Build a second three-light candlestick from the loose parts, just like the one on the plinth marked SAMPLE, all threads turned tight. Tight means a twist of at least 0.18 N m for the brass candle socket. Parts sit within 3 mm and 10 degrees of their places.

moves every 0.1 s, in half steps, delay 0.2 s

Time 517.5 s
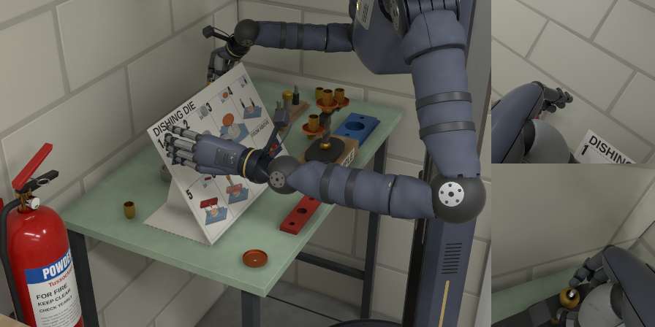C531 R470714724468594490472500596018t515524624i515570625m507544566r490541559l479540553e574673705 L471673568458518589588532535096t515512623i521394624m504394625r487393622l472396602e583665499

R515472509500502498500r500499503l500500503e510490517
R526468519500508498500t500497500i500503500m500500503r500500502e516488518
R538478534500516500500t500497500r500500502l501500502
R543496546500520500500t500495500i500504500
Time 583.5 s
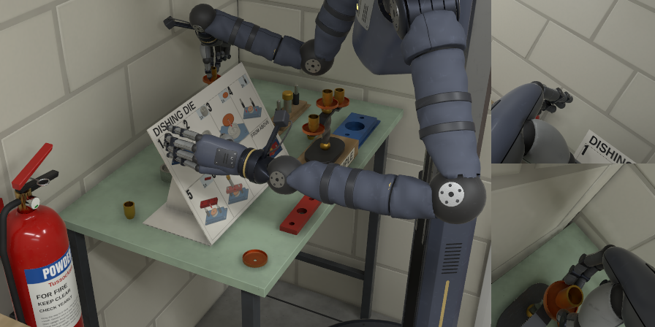C531 R470705724500600500523500597032t515523624i524570625m506571625r491539564l479538558e540679682 L471672568458518589588532535096t515512623i521394624m504394625r487393622l472396602e583665499

R500496500500486500500r499501501
R500496500500468500500
R500498500500442500500
R502498500500420500500e575504551
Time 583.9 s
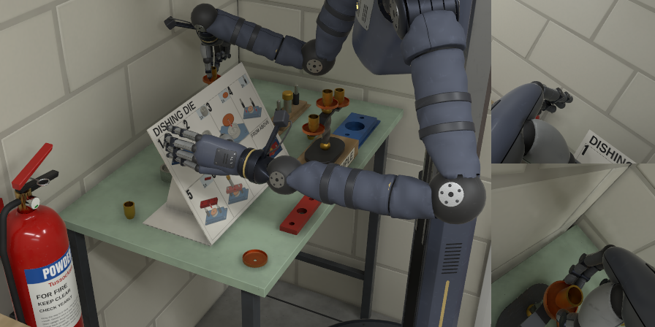C531 R470705724500600500516500599033t515523624i524571625m506571625r490540566l479539559e541679683 L471673568458518589588532535096t515512623i521394624m504394625r487393622l472396602e583665499

R502498500500410500500
R502500500500410500500t500503500i500497500m500497500
R500500500500410502500t500506499i500498500m500498500
R500500500498420502500t500501500i500501500m500500501e563468570
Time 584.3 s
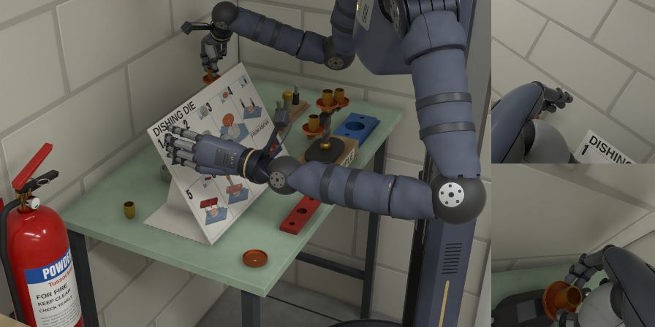C531 R470705724501600501459500591033t515523624i524571625m506570625r490540566l479539560e555679692 L471672568458518589588532535096t515512623i521394624m504394625r487393622l472396602e583665499

R500498500498454502500t500505499i500498500m500498500
Rt501514497i499493499m500493498r500500498l500500498
R498500500500498500500t502523493i499488497m499488496r500500497l501500497
Rt502518494i499492498m499493497
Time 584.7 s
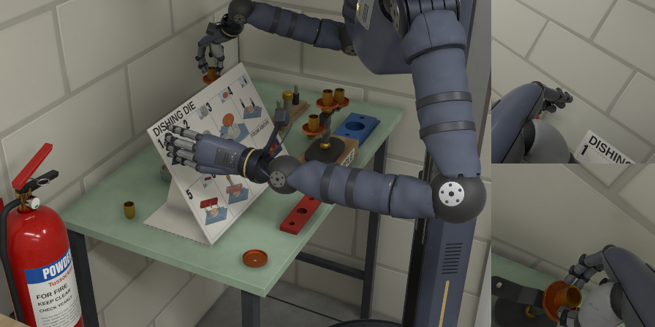C531 R470705724500600500423500564026t515527624i524569625m506568625r490540566l478539559e568674704 L471672568458518589588532535096t515512623i521394624m504394625r487393622l472396602e583665499

Rt503527489i499490496m499489495r500500497l501501497
R498500502t503528489i499489497m500488495r500500497
R498508502t503529488i498487496m500486495l500500498
R498514502500514500500r500501497l500500498
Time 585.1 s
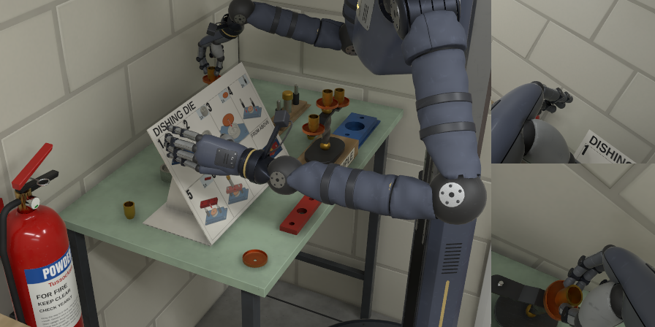C531 R470705724500600500423500564018t515531623i523564624m505564624r490540562l479540556e568674705 L471672568458518589588532535096t515512623i521394624m504394625r487393622l472396602e583665499

R498514502500556500500t503530488m500487495l500500498
R498514504498594498500r500501497l500501498
R496512504498612498500t506529488r500501498l500501498
R498512504500612498500t511529488i498489497m499485494r500501498e402510425
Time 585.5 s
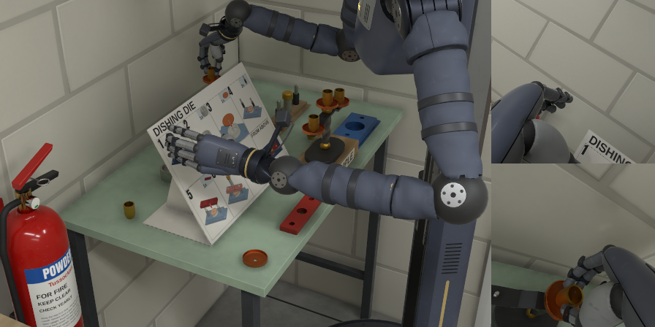C531 R470705724499600500442499581017t511531623i523563624m506565624r490541559l478540553e565677700 L472672568458518589588532535096t515512623i521394624m504394625r487393622l472396602e583665499

R505512506500598498500 L499500506
R506510503500576498500t513519495i499495499m499488496
R502508502500542498500t504504500i499498499m500499500r500500501
R500508498t501498500i499500499m500503500
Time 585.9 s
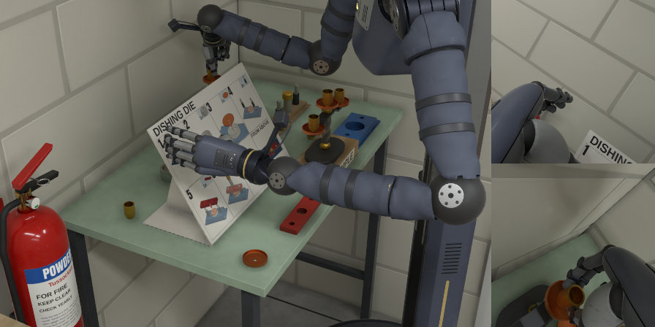C531 R470706724499600500512500599015t503533621i524562624m507564624r490542556l478541552e546680684 L471673568458518589588532535096t515512623i521394624m504394625r487393622l472396602e583665499

R496506498t501496500i500500499m501506501 L498500500
Rt501495500i500501499m501507500
Rt502493501i500503500m500505500l500500501
Rt506494502i500506501m499502501r500500502l500499504
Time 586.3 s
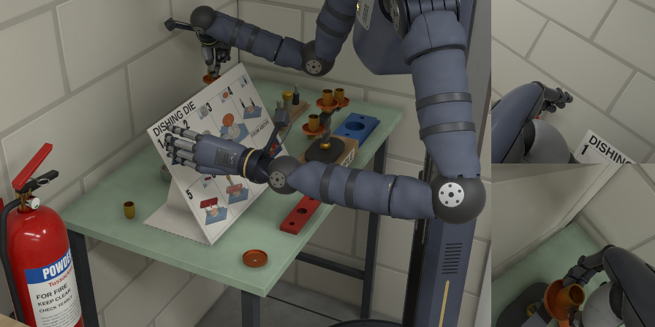C531 R470707724500600500523500597020t503530622i524564624m507567625r490541557l478541552e541679681 L471673568458518589588532535096t515512623i521394624m504394625r487393622l472396602e583665499

Rt508495502i500507501r500499506l500499503
R500496500t508498502i500503501l501498504
R500492502r500500504l501499503
R500490502t503500501r500500502l501499503
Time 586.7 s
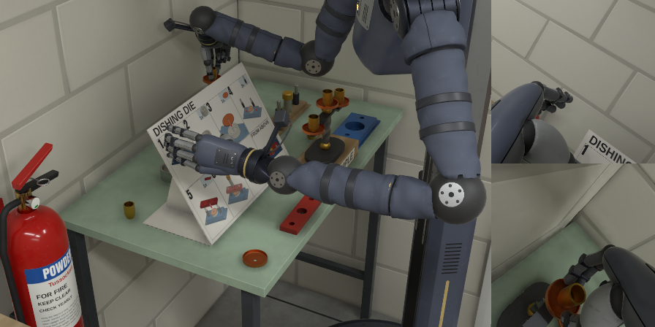C531 R470707724500600500523500597032t510523624i524570625m506571626r490541561l478540555e541679681 L471673568458518589588532535096t515512623i521394624m504394625r487393622l472396602e583665499

Rt502500500r500500502
Ri500501500r500500502l500500502
Rr500500502
hold
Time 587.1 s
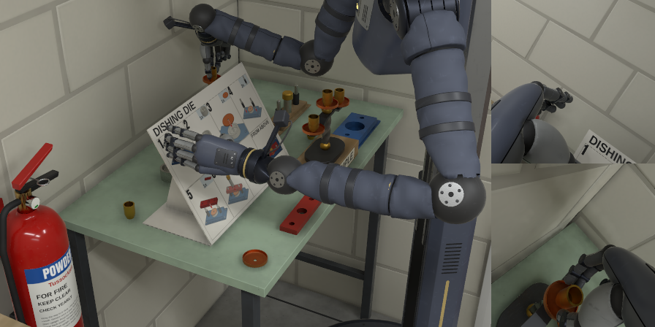C531 R470705724500600500523500597032t515523624i524570625m506570626r490541565l479539558e540679681 L471673568458518589588532535096t515512623i521394624m504394625r487393622l472396602e583665499

Rt500498500i500502500m500502500
hold
R500496500m500502500
R500484500
R502472500
R508460499
R516454500
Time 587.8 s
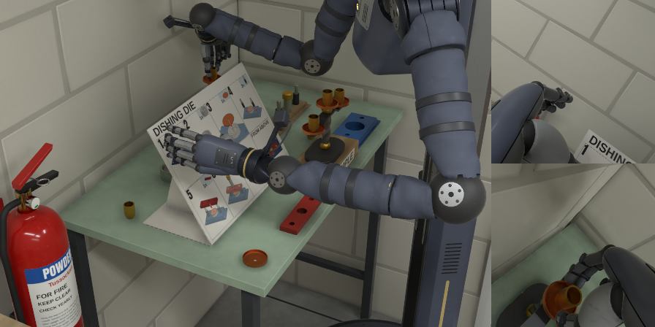C531 R470704724500600500523500597036t515521624i524573625m506572626r490541566l479539559e540678682 L471673568458518589588532535096t515512623i521394624m504394625r487393622l472396602e583665499

R524458502e504502496
R524470502e505504485
R514486501e501504488
hold
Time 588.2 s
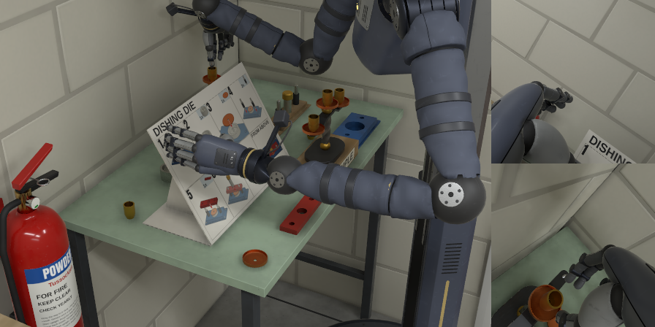C531 R473695724500600500523500597036t515521624i524573625m506573626r490541566l479539559e540678682 L471673568458518589588532535096t515512623i521394624m504394625r487393622l472396602e583665499

R500500500
hold
Ri500501500
Rt500495501i499507502m499495497
